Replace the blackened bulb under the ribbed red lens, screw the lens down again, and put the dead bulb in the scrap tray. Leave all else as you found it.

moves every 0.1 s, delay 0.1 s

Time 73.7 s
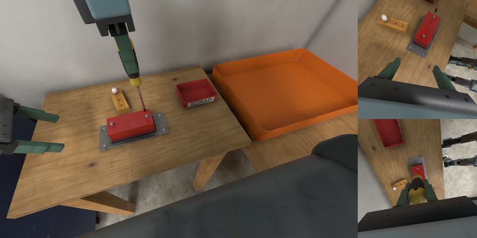C554 R479546317503600500529499404032e552491302 L429576295548582531554500416085e364528211

R500503500
hold
hold
R500500500
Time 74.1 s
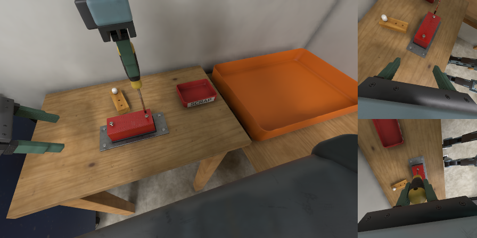C554 R479547317503600500530499405032e552491303 L429576295548582531554500416085e364528211

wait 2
R501503499
R501505497
R501508498
R501509499500499500500
R500506500500492500500
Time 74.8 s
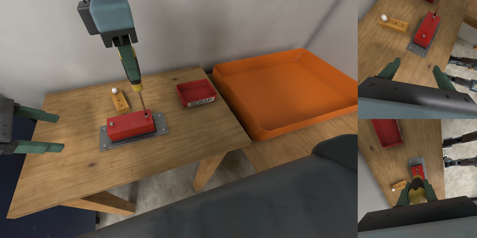C554 R479549317503600500530499405032e553492303 L429576295548582531554500416085e364528211

R500504500500483500500
R500504500499467500500
R501504500499453500500e503511508
R501504500499446500500e504512508
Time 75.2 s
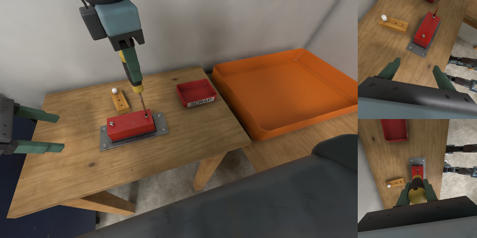C554 R479550317503600502562500421032e554495306 L429576295548582531554500416085e364528211

R501504500500444500500e504513508
R501504500500444500500e503514509
R501504500500445500500e503514509
R501503501499445500500e503514508
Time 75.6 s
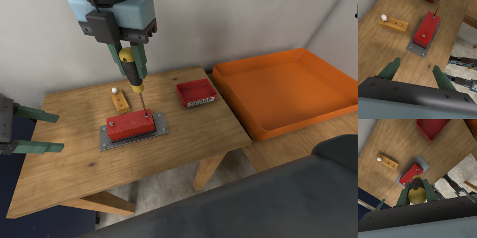C554 R479550317501600504600500492032e555500309 L429575295548582531554500416085e364528211

R501503501499445500500
R501503500500445500500
R501503500500444500500e501511506
R501503501500444499500
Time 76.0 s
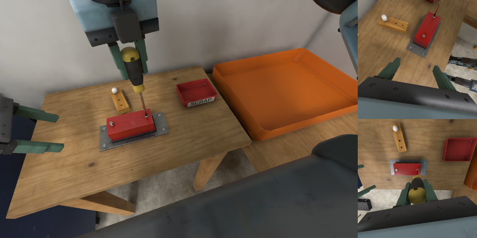C554 R479549316498600503574500568032e556506312 L430575295548582531554500416085e364528211

R501503500500445499500
R501503501500445500500e499512505
R501503501500445500500
R501503500501445500500
